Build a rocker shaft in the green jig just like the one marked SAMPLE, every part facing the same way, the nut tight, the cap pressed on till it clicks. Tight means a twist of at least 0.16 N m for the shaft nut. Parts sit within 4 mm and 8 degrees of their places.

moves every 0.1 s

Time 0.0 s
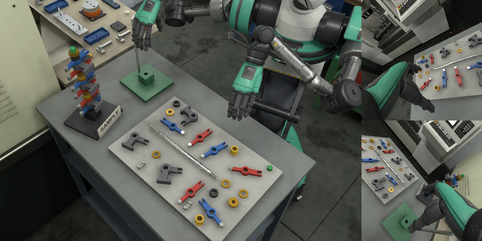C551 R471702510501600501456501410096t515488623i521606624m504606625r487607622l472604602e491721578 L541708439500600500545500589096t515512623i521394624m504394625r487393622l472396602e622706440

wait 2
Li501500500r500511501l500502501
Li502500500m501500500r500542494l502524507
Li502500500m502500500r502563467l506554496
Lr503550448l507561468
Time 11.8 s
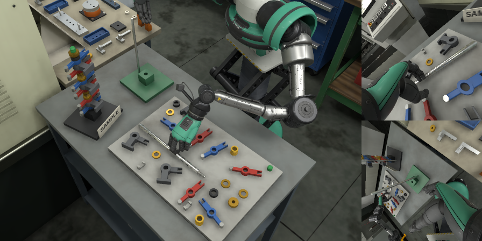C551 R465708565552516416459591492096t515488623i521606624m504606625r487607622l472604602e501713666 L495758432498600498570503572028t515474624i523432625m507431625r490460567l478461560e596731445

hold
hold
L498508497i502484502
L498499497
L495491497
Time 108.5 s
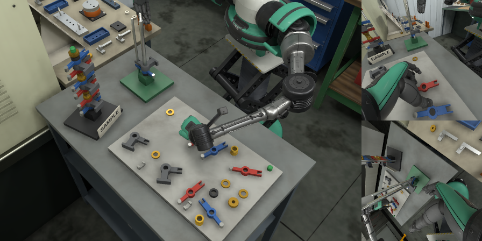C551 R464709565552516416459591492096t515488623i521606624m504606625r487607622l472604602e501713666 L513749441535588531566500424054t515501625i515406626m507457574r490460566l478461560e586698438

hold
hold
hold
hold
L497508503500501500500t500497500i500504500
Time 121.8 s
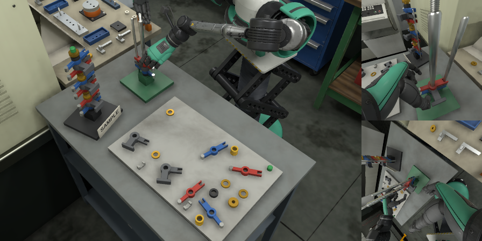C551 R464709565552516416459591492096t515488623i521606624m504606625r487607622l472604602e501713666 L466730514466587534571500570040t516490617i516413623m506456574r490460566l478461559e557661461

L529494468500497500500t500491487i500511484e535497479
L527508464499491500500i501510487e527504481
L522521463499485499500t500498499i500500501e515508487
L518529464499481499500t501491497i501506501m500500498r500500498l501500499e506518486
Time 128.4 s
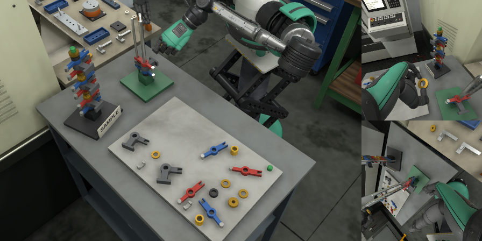C551 R464709565552516416459591492096t515488623i521606624m504606625r487607622l472604602e501713666 L479694492463588528563502577016t517475607i518434608m506455563r490457556l478458551e581668445

L488452520500510501500
L482462525500508501500
L476473530500506500500
L471486533500504500500t500497498i500506498e468485523
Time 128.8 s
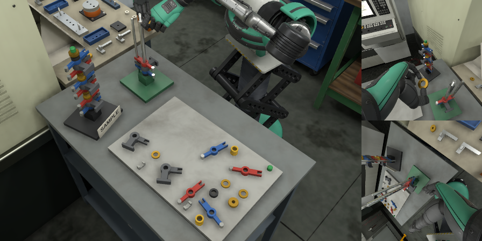C551 R464709565552516416459591492096t515488623i521606624m504606625r487607622l472604602e501713666 L471680503466588532571502570016t517475607i518434608m506455563r490457556l478458551e572662452

L470496533e469488524
L474501528t500496498i501507497e473493521
L480503521t500495498i501508496e479497516
L489502511t500494497i502510495e489498509
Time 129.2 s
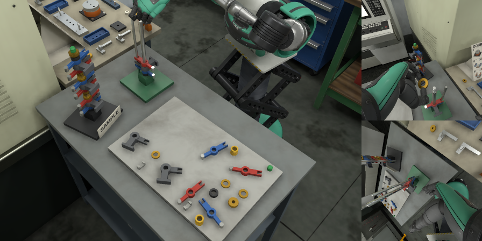C551 R464709565552516416459591492096t515488623i521606624m504606625r487607622l472604602e501712666 L461680514466588532572502569015t517475607i517433608m506455563r490457556l478458551e560658461

Lt500498498i501506497
hold
hold
L500499500
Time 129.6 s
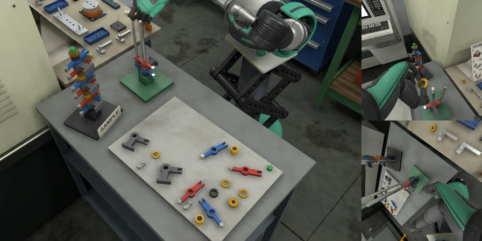C551 R464709565552516416459591492096t515488623i521606624m504606625r487607622l472604602e501712666 L461680514466588532572502569015t518475606i517433608m506455563r490457556l478458551e560658461

hold
hold
hold
L499499508494500496500
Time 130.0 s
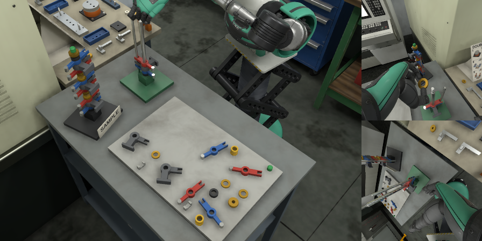C551 R464709565552516416459591492096t515488623i521606624m504606625r487607622l472604602e501712666 L461680514466589532572502570015t518475606i517433608m506455563r490457556l478458551e560658461

L498499515488500492500
L497499520486501490500i501506498
L497500518488500491500t499499499i501505498m500500501r500500501l500500501
L499504511492500494500
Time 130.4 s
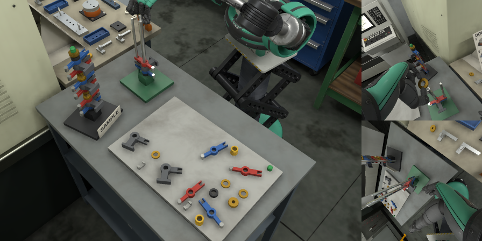C551 R464709565552516416459591492096t515488623i521606624m504606625r487607622l472604602e501712666 L460681521479596515573505569015t517475607i517433608m506455563r490457557l478458551e552653473

L500510503
L500516499m500500501
L500519499e500504496
L500518500e501503496
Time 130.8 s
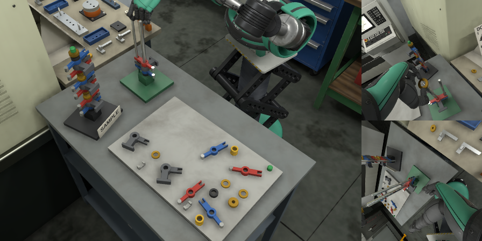C551 R464709564552516416459591492096t515488623i521606624m504606625r487607622l472604602e501713666 L460687521479597514573506568016t517475607i517434608m506455564r490457557l478458552e551654473

L500514500
L500512500502500501500
L501510499504500504500
L502510499509501508500
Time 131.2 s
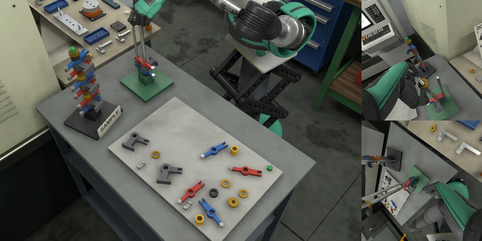C551 R464709565552516416459591492096t515488623i521606624m504606625r487607622l472604602e501713666 L460692521476595518573506568016t517475607i517434608m506455564r490457557l478458552e551656471

L501512499512501512500
L501522499510500509500
L501534499505500505500e503513487
L500542500m500500501r500501501l501501501e498512493
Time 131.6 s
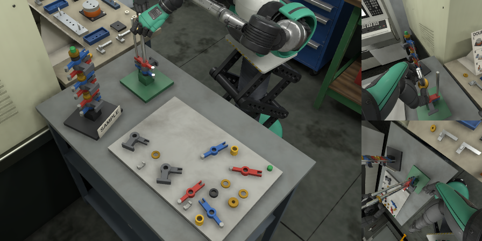C551 R464709565552516416459591492096t515488623i521606624m504606625r487607622l472604602e501713666 L460703521465589529572506569016t517475607i517434608m506455564r490457557l478458552e554662463

L499544501e495514494
L500544501e492516496
L500545500e492517496
L500545500e492515498
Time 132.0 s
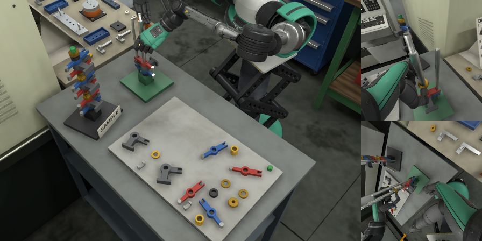C551 R464709565552516416459591492096t515488623i521606624m504606625r487607622l472604602e501713666 L459722521466589529572506569016t517475607i517434608m506455565r490458558l479459553e551668461

L500542500e492515499
L501536500e492515500
L500528500e494513499
L500519500e495508501
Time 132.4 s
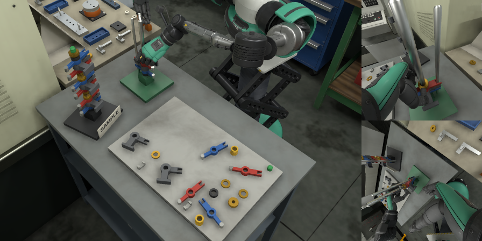C551 R464709565552516416459591492096t515488623i521606624m504606625r487607622l472604602e501713666 L459736521465589529572506569016t517475607i517434608m506455565r490458558l479459553e548674461

L501513500
L501507500
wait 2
Lt500498499i501506498m500500499r500499499l500499499
Lt500497498m500500498r500499498
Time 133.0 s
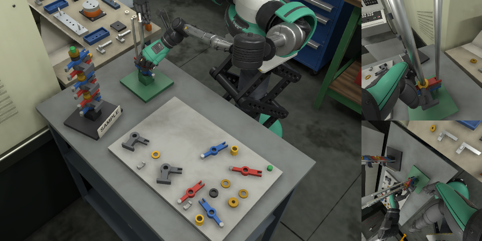C551 R464709565552516416459591492096t515488623i521606624m504606625r487607622l472604602e501712666 L459738521465589529572506569016t517475606i517434608m506455565r490458558l478459552e547676461

Lt500496498i501507497
Lt500495498i501508497l500500499
hold
hold
Lt500495499i501507499
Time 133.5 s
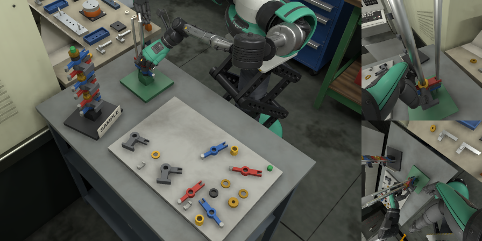C551 R464709565552516416459591492096t515488623i521606624m504606625r487607622l472604602e501712666 L459738521465589529572506569015t517475607i517433608m506455563r490457556l478459551e547676461

Lt501501507i499499509m500500501
Lt499514516i497481517m500501505r500501502l500500501
Lt498526517i496467515m500500506r500503504l501501503
Lt499532509i499469506m500500506r500501505l501502506
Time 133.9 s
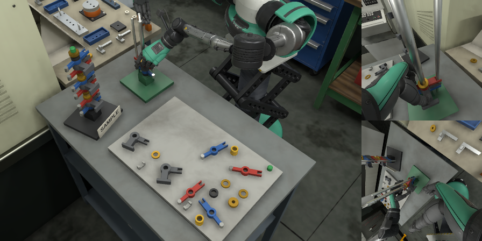C551 R464709565552516416459591492096t515488623i521606624m504606625r487607622l472604602e501712666 L459739521465589529572506569046t517493624i513407626m506456569r490459559l478459553e547676461

Lt497521502m500500506r500501504l501502507
Lt499514498i502492498m500501505
Lt499506499r500500502
Lr500500502l500500501
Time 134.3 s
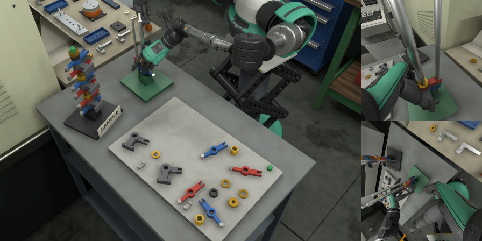C551 R464709565552516416459591492096t515488623i521606624m504606625r487607622l472604602e501712666 L459739521465589529572506569071t515512623i515395624m506457574r490460563l479461559e547676461

Lr500500502
L501496499t500495502i500509502r500500503
L505488496t500489502i500515502
L511480491t500486501i500516501
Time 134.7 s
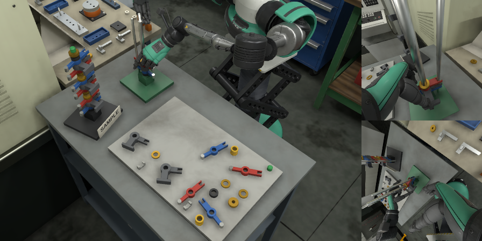C551 R464709565552516416459591492096t515488623i521606624m504606625r487607622l472604602e501712666 L461736520465589528572506569058t515504625i515406626m506457574r490460566l478461559e548675460

L520478483t500489500i500512500
L527482475501499500500t500491500i500511500e533490479
L530488466501497500500t500490500i500512500
L528495459500493500500t500489500i500505500
